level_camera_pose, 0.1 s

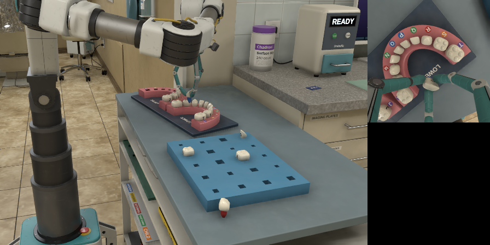R 31 411 1318, 0 100 -1, -63 -1 -77, 16, tips 0 -13 199, 12 8 199, -14 8 199. Base. Camera 527, 1 37 93, 100 -2 0
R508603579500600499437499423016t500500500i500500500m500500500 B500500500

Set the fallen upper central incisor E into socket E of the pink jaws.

R502603601500600500475500403001t500507498i488495496m511495496
